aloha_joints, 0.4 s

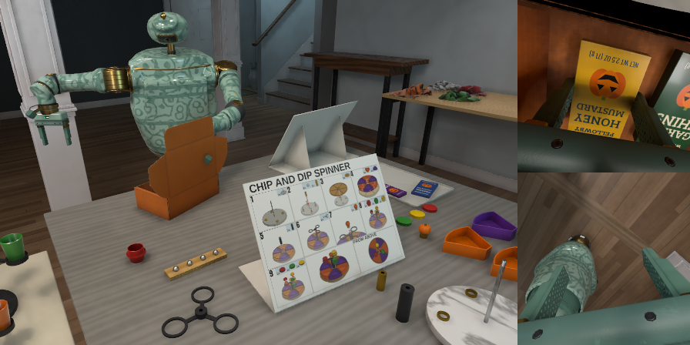R joints 108 127 -94 134 127 -116 70, 212 -499 171, 1 1 -100, -41 -91 -1, 87. L joints 78 -3 -81 58 98 -104 127, 539 -37 28, 0 0 -100, 57 -82 0, 64. Torso joints 273. Base. Camera 1790 -224 617, -86 32 -39, 35 94 -1
[1.357, -0.049, -1.416, 1.015, 1.717, -1.821, 2.221, 0.58, 1.890, 2.214, -1.646, 2.343, 2.215, -2.021, 1.223, 0.79, 0.273, 0.000, 0.000, 0.000]

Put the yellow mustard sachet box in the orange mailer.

[1.341, -0.054, -1.420, 0.998, 1.691, -1.795, 2.202, 0.50, 1.890, 2.214, -1.647, 2.342, 2.214, -2.020, 1.222, 0.79, 0.273, 0.000, 0.000, 0.000]
